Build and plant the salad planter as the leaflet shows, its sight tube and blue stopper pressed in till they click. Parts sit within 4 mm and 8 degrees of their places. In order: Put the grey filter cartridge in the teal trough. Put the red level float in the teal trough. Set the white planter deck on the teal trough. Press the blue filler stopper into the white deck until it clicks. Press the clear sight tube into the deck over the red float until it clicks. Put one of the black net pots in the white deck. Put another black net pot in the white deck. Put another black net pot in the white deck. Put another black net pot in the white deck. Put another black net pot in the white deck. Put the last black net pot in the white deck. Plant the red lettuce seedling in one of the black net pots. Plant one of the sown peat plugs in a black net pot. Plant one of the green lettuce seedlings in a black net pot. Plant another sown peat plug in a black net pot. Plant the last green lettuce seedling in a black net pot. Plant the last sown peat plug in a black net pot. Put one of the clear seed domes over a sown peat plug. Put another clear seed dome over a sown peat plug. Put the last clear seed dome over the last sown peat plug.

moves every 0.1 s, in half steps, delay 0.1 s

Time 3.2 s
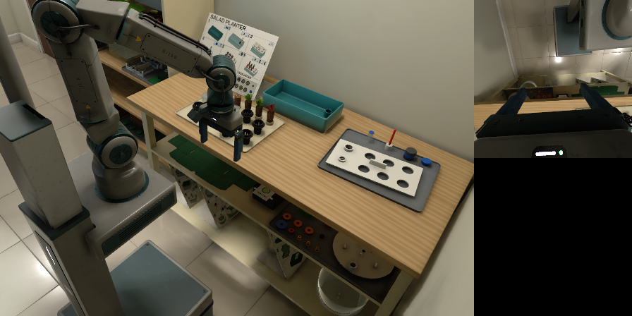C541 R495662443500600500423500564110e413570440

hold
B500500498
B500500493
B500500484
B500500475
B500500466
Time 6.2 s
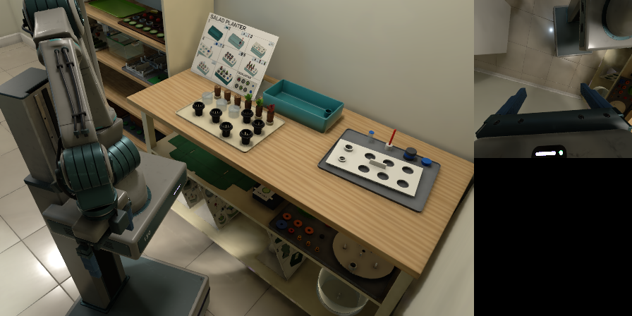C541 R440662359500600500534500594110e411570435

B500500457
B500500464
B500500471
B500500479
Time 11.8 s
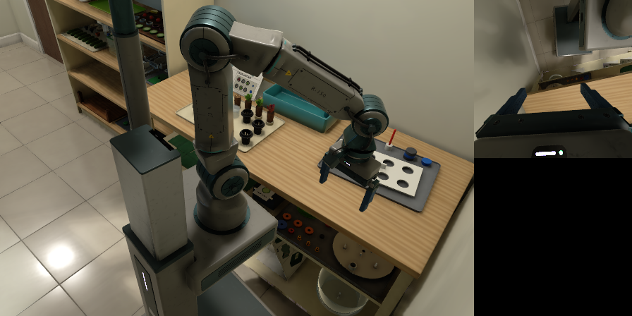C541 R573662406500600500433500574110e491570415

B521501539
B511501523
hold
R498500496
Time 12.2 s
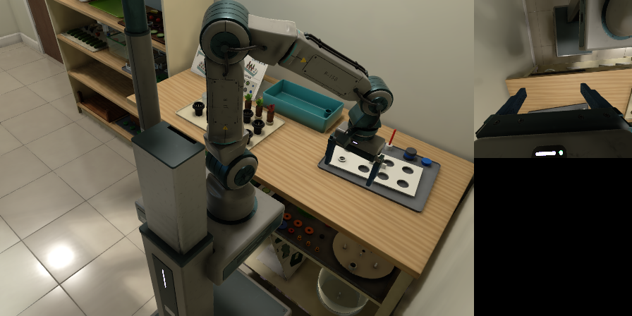C541 R580662423500600500425500566110e498570422

hold
hold
hold
hold
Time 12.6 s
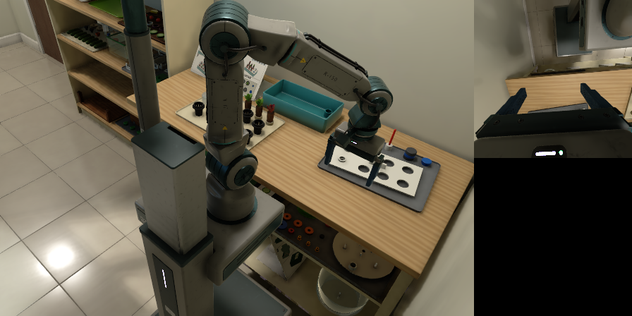C541 R580662423501600500425500566110e498570422

R521506521500502500500 B500500500
R545512543502504498500
R566518566502504498500
R576520572502506496460
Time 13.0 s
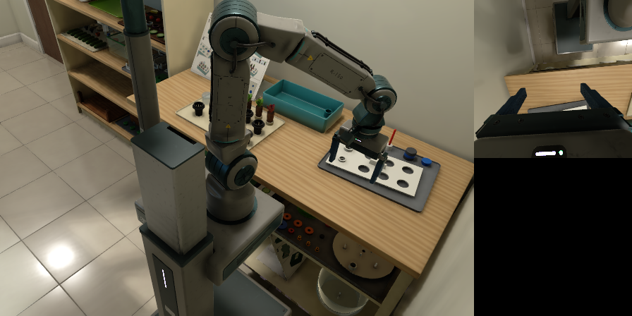C541 R585664428501600501426500567110e502570425

R580524576504508494460
R582526578504510494460
R580528580504510494482
R582528580504510494500
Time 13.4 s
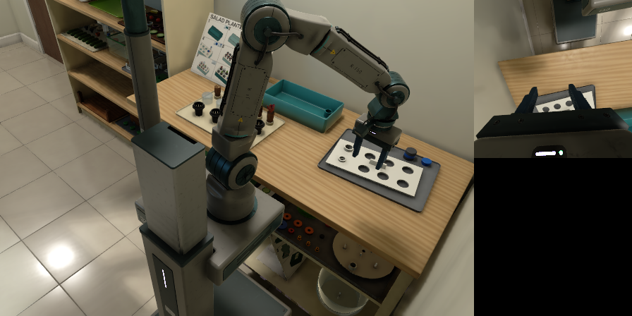C541 R601668443504600502430501571054e518571438

R580530578506510492500
R582530576506512492500
R580532576506512492500
R582534578506512492500
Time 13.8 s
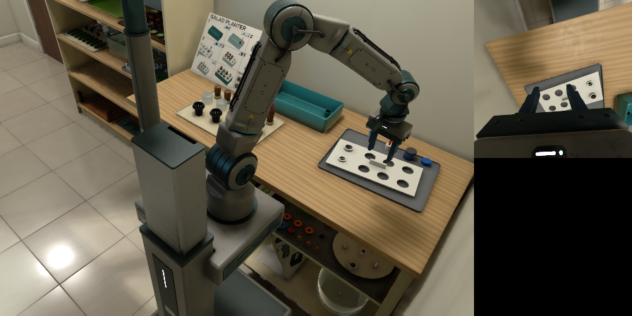C541 R617674459509600505436502576054e532576451

R580536576506512492500
R580536576506512492500
R580538574504512492500
R580538576504512492500
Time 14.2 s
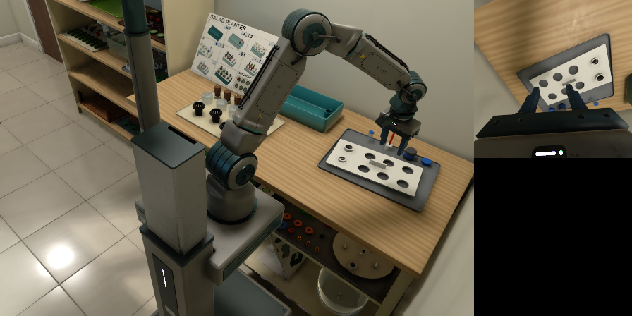C541 R633682475514599508442501581054e545584461

R578540574506512492500
R578540574506510494500e557566550
R580542572506510494500
R580544574504510494500
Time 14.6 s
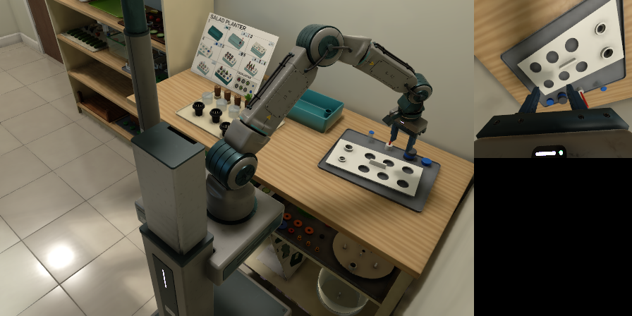C541 R649690490518598510448501586054e557596471

R578544572504510492500
R576546572504508494500
R576546572504508494500
R574546568504508494500
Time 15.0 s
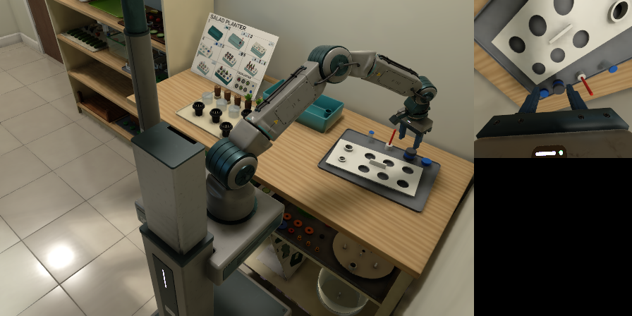C541 R664699505522597511454500589054e568613479

R562538556
R547528539502504496500
R527514521
hold
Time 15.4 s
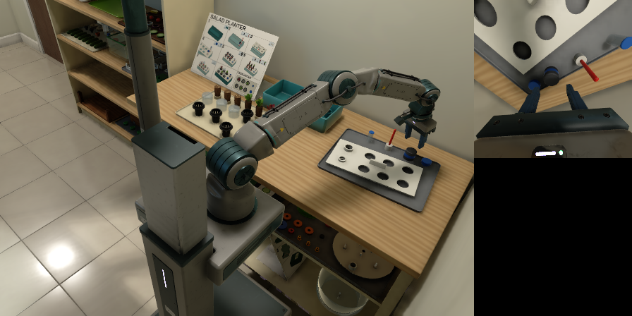C541 R675706515524596512457500590054e578632482

hold
hold
hold
R498526494
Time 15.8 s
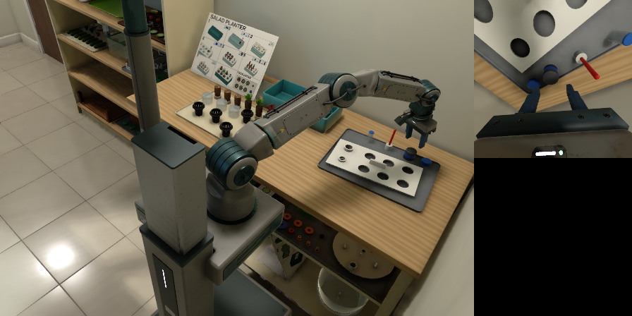C541 R676706515525596512457500590054e579634482

R496552488
R496562490
R498546496
R498532500
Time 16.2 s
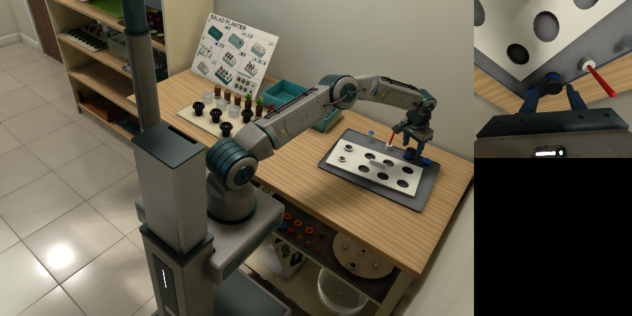C541 R676715514525596512457500590054e579636482

R500524500
hold
R500504500
hold
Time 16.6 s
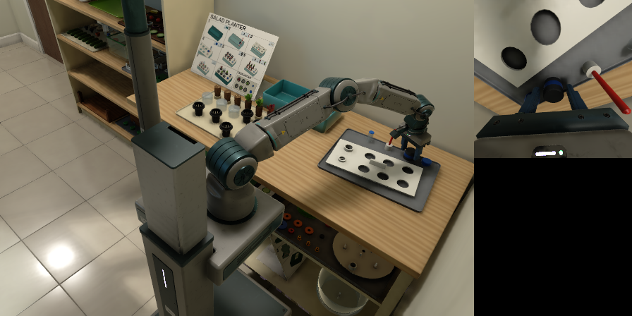C541 R676720514525596512457500590054e580638482

R500500500500500500481
hold
hold
hold
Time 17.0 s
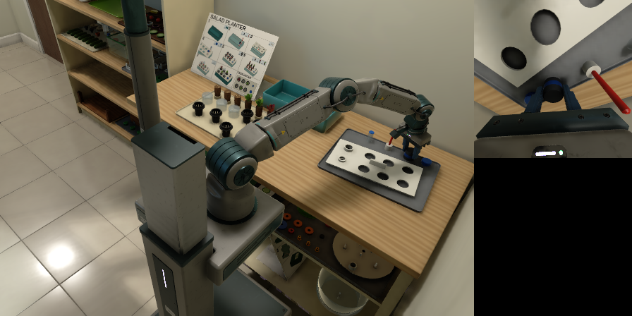C541 R676719514525596512457500590039e580638482

hold
R500498500500500500493
R500498500500500500504
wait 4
R496472502
R492440506
R478412513
R463406521
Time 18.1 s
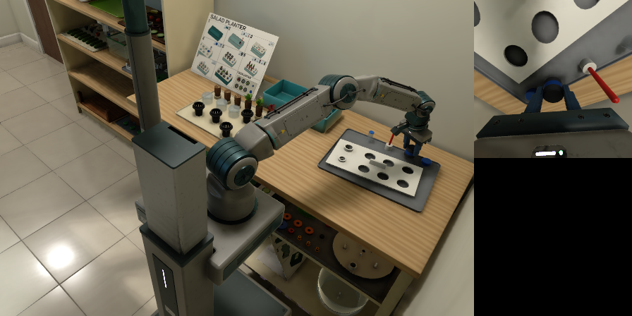C541 R675716514525596512457500590039e579635482

R455402531e451434519
R449406535
R435432542
R422462552
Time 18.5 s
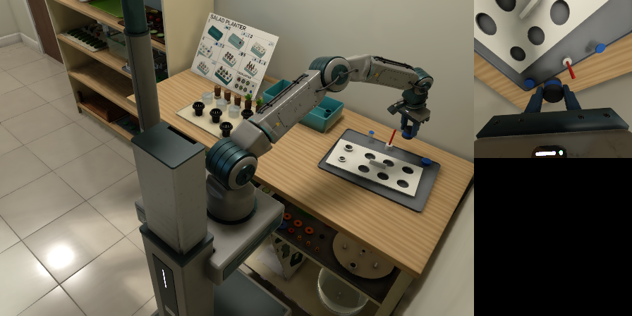C541 R667695520525596512457500590039e570622485

R410488559
R408504563
R406510561
R406512561
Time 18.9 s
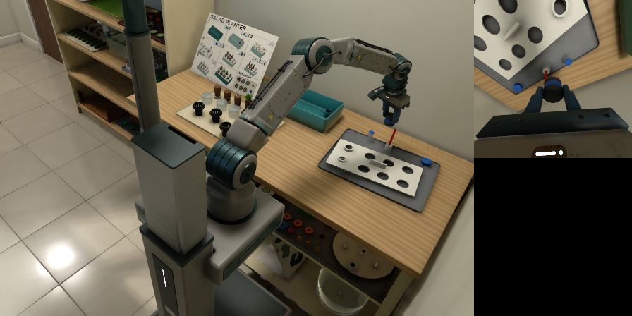C541 R650691531525596512457500590039e557612491

R406512561
R406514561e433486532
R408512561
R406512561
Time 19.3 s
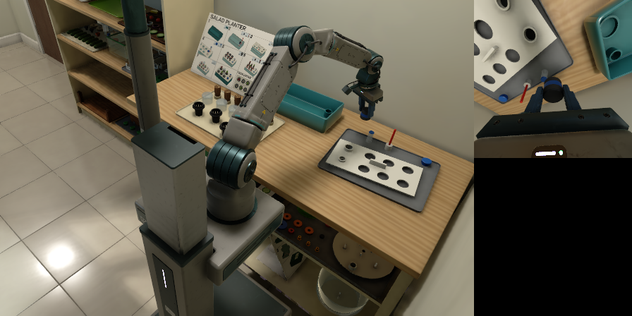C541 R631693543525596512457500590039e544607497

R408512561
R406512561
R408514561
R412516559
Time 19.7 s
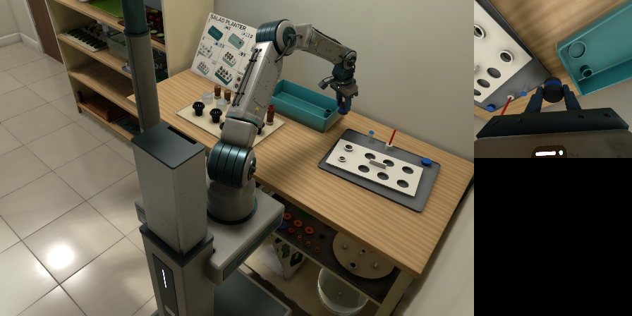C541 R613696556525596512457500590039e531606502

R431522546
R451524533
R476518515
hold
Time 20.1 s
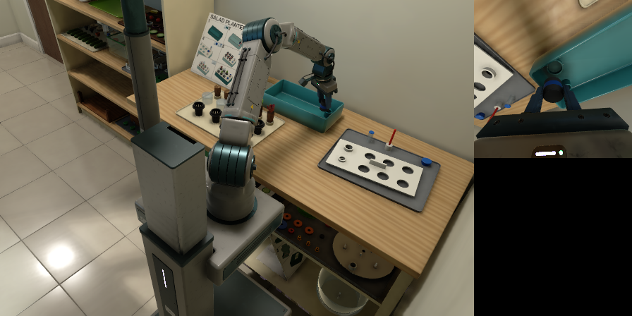C541 R598700566525596512457500590039e523607506

hold
hold
hold
R500526500
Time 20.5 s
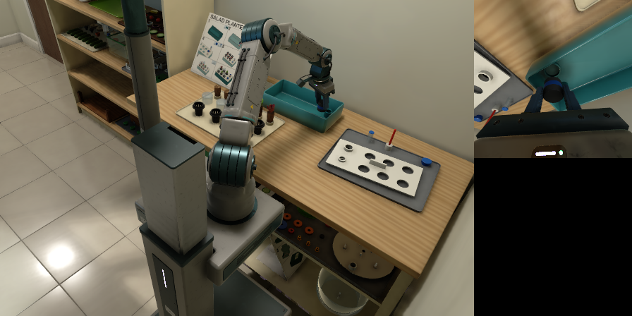C541 R597701566525596512457500590039e523607506

R502554500
R502574500
R502568502
R500550500
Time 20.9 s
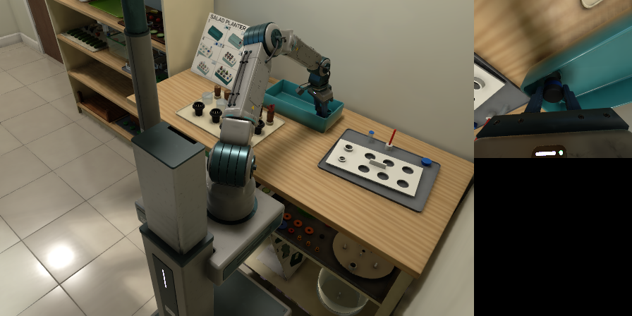C541 R597712567525596512457500590039e524611509

R500534500
R500520500
R500514498
hold
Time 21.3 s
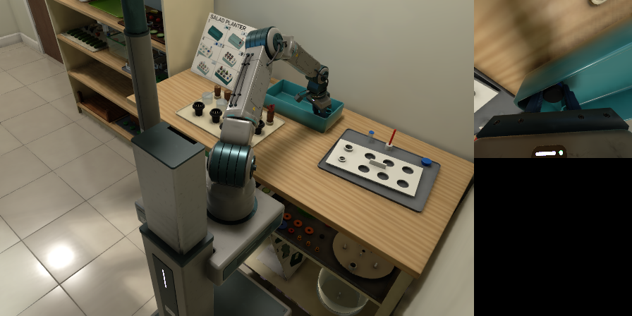C541 R597718567525596512457500590039e526615511

R500502500500502500500
hold
hold
R500502500500500500510
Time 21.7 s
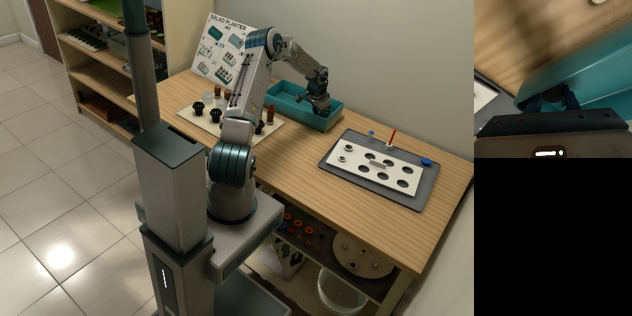C541 R597719567525596512458500591039e526615511

R500502500500500500509
hold
hold
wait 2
R500470500e490488496
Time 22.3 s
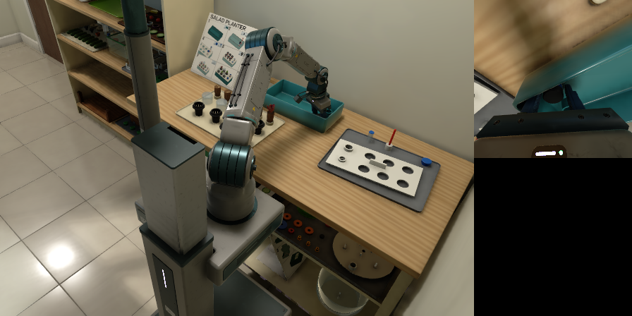C541 R597719567525596512458500591048e526616511

R502440498e484474488
R508416494500498500500
R520416487500498500476
R547430471500494500500
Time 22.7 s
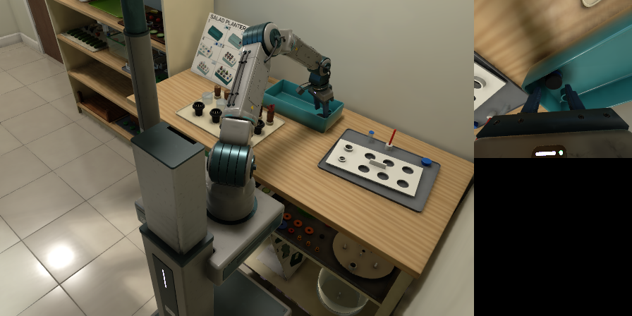C541 R598707566525596512457500590048e524611509

R571448454500490500500
R588464442500488500500
R592470441500486500500
R592474441500482500500
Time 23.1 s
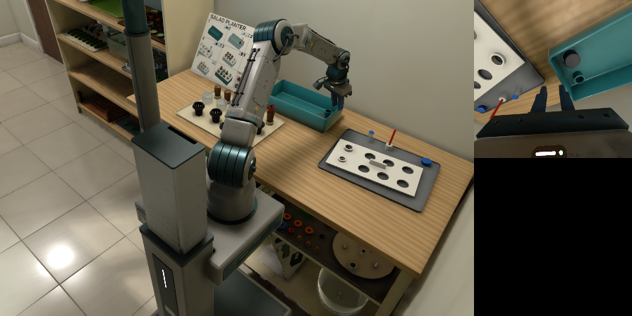C541 R610698558525596513453500588024e531606502

R592478441500480502500
R594486441500480500500
R594490441500482500500
R594494441500482500500e569522470
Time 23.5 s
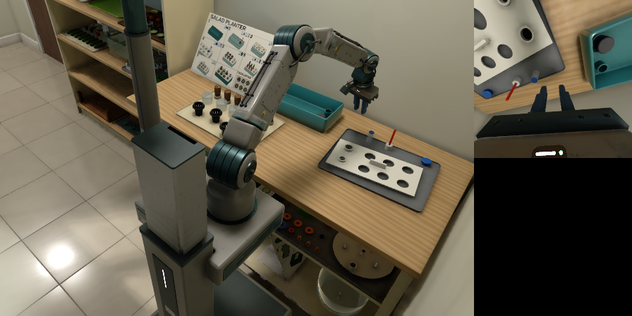C541 R631693545522596517440500580024e545605494

R596498439500482500500e569530468
R594504441500484500500e571536468
R590508443502486500500e569540466
R573510452502490500500e559538472
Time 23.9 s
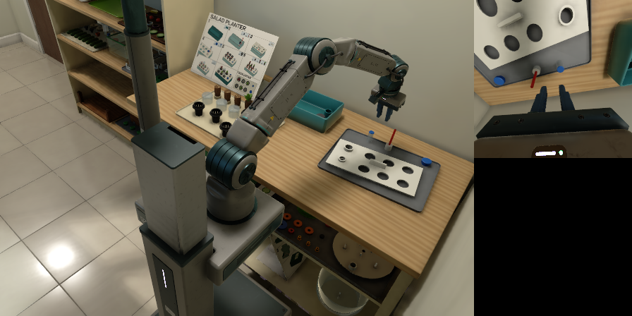C541 R648693534520596518432500573024e559611488

R555510464500494500500
R529504481
R510500494
hold
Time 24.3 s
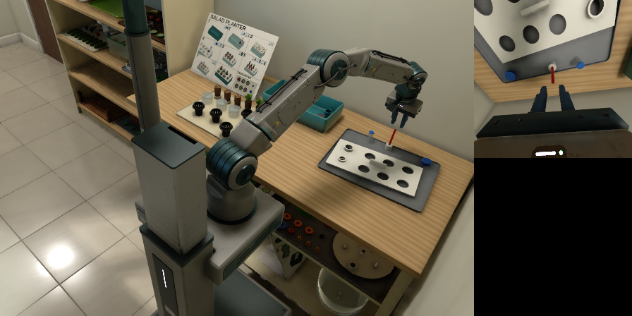C541 R660694526519596520428500570024e569618483

hold
hold
R500518500500500498500
R500536500
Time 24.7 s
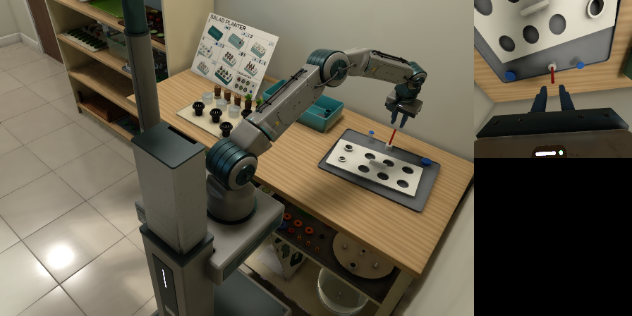C541 R659694526519596520428500570024e568618483

R498552500
R500550500
R500550500
R500550500
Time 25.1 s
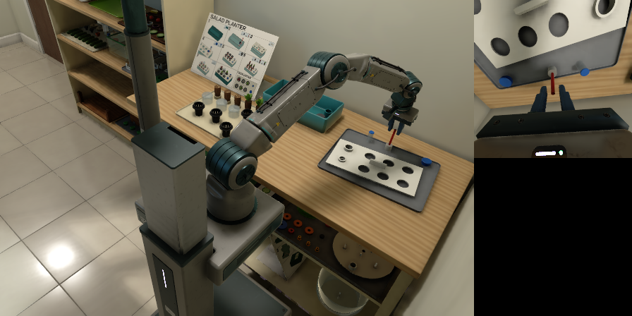C541 R659704526520596520428500570024e569620484

R500540500
R500526500
R500512500
hold
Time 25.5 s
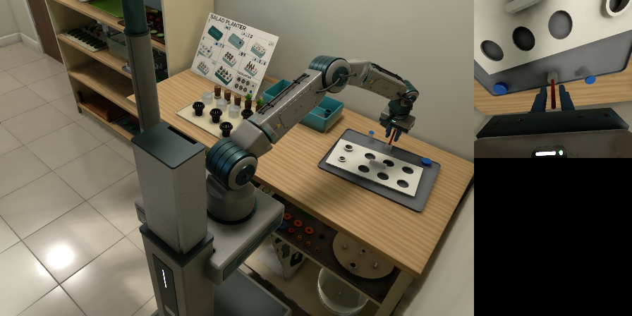C541 R659711527520596520428500570024e571623485

hold
R500498500500500500476
hold
hold
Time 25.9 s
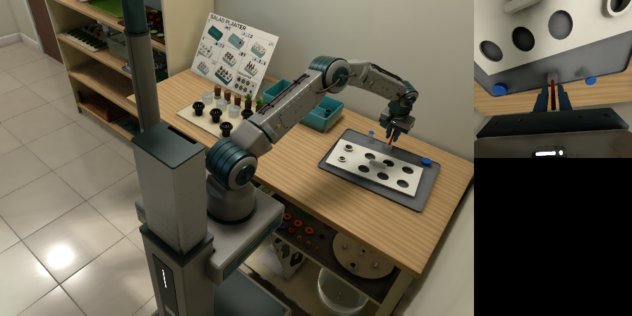C541 R659711527520596520428500570007e571624485

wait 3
R496472504500500500504
R488446512
R471426531
R453430551500498500500
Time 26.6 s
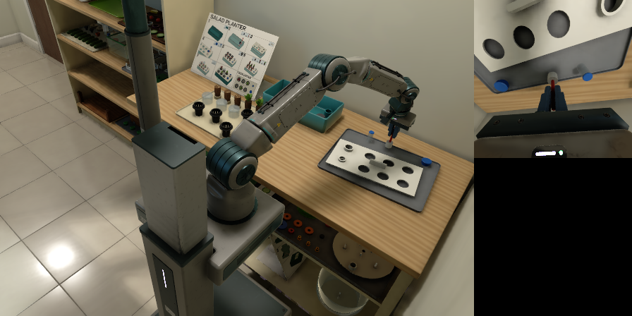C541 R659706527520596520428500570007e570621485

R438442566
R430458574500496500500
R428472580
R426482582500496500500
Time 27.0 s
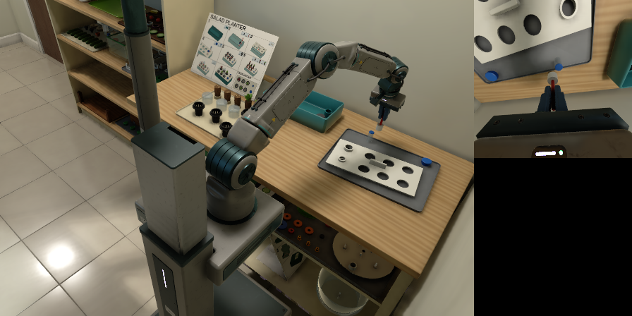C541 R647695540520596520427500569007e560614489

R426486584
R426488584500496500500e451498539
R426486582
R424488582500496500500
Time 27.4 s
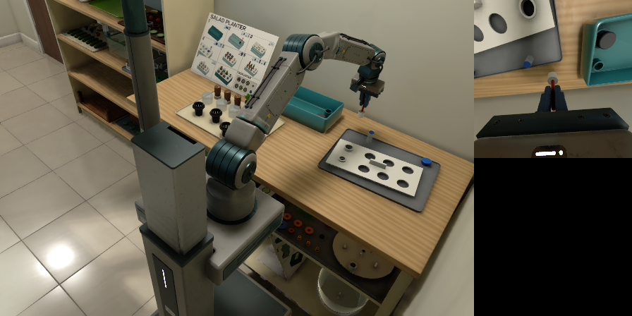C541 R633691556519596521426501567007e551612496

R424490582
R426500580
R436520572500498500500
R448542557
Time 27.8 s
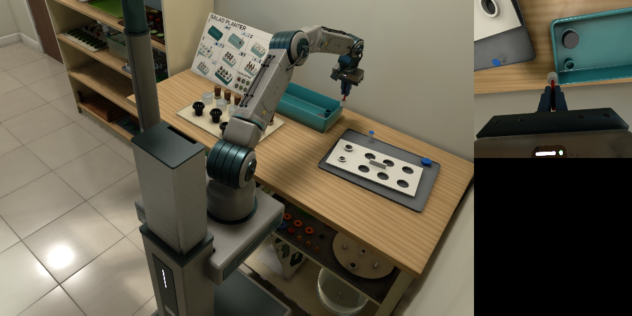C541 R617690573519596521425501566007e542613503

R467554537
R479552523
R492534510
hold
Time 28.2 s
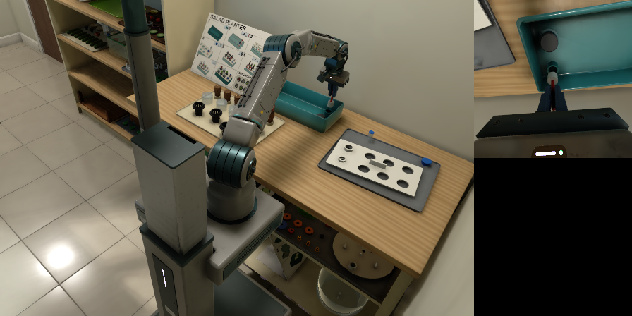C541 R609699581519596521424501565007e539619508

hold
hold
hold
R502508498500500502500
R502518496
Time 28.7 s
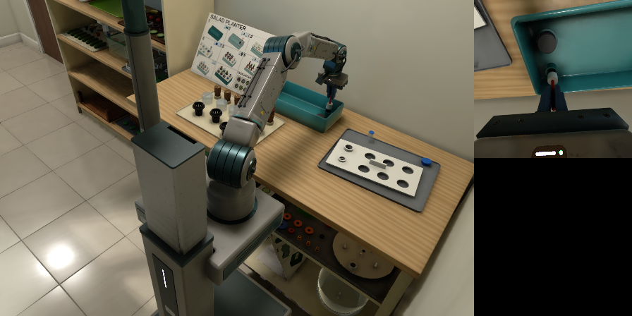C541 R609701582519596521424501565007e539619509

R504530496
R502532498
R500532500
R500530500
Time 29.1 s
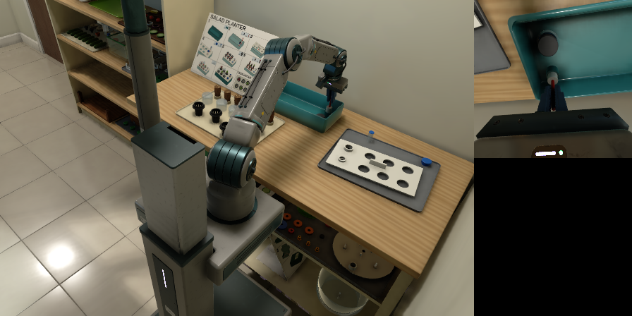C541 R610706581518596521424500565007e541621509

R500524500
R500518500
hold
hold
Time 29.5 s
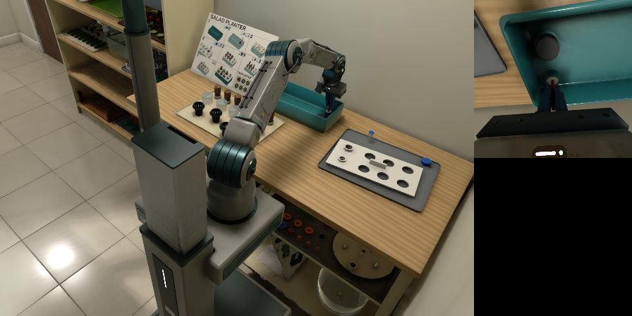C541 R610710581518596521424500565007e541623510

R500504500500500500512
hold
hold
hold
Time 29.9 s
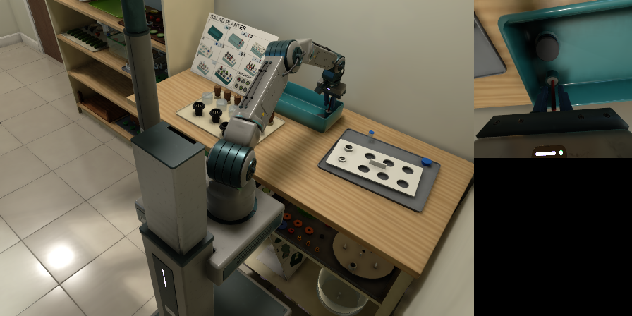C541 R610711581518596521424500565019e541623510

hold
hold
R500468500
R500434498
R502410492500502500500
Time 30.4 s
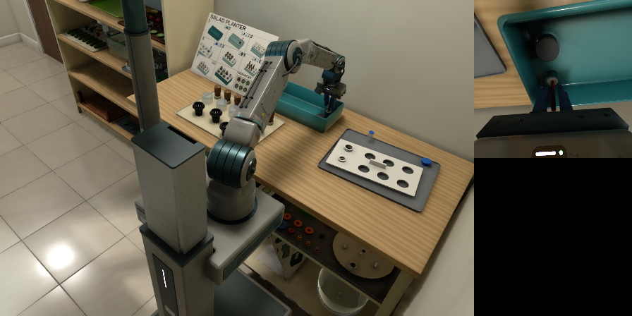C541 R610710582518596521424500565019e541623510

R506418484500508502500e486468484
R515444468500522502500
R519474453502532502540
R522492445502538502540
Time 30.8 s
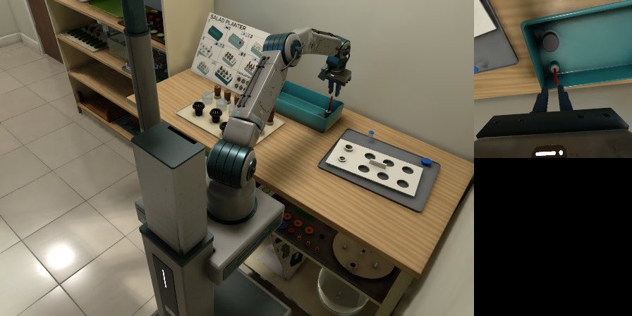C541 R611694578519596520429499570019e539616507

R522498447502540502540
R519498453500542502519
R517500454500542502500
R517500456502542502500
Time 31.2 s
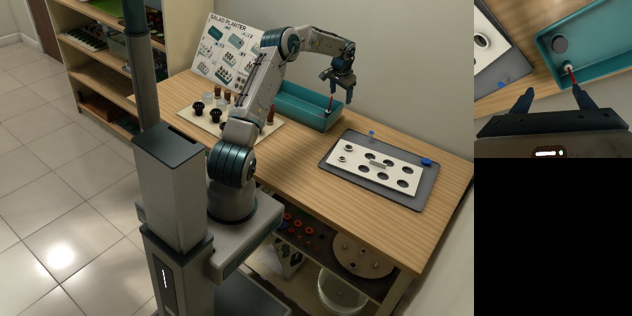C541 R615693568523596516450497587078e537612505

R515500458502542502500
R515500460502540502500
R515502462500540504500
R515502462500542504500
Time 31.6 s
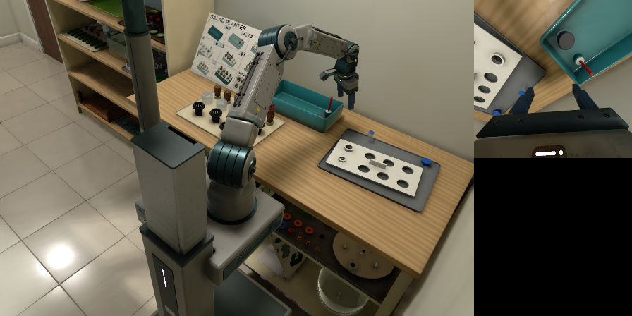C541 R618693559525596510477495597078e535611505

R513502464502542502500
R511502464502540502500
R511502464502540502500
R513504464500540502500
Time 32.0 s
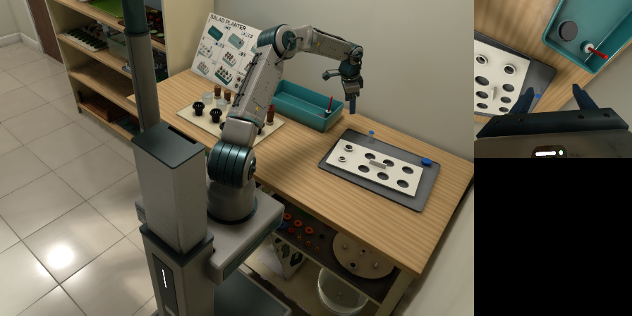C541 R621693552525597505506494600078e535611505

R513504466500542502500
R511504466502542502500
R513504466502542502500
R511504466502540502500e502512508
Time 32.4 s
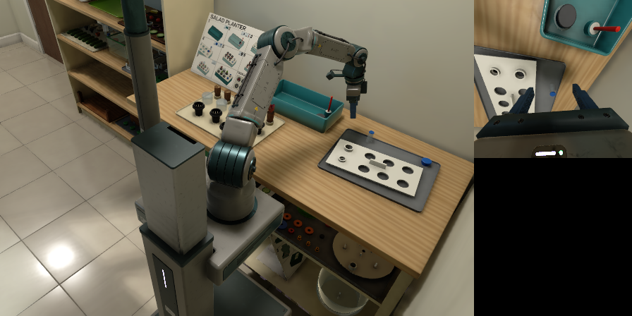C541 R623694545524597498534493594078e535613506

R513504466502540502500e504514508
R511506466502540502500
R511506464502542502500
R511506466502542502500
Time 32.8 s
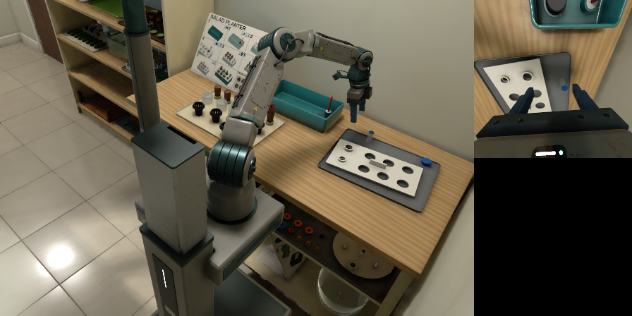C541 R626695539521598493559493580078e536615507

R511506468500540504500
R511506468500540504500
R511506466502540502500
R509506464502542502500
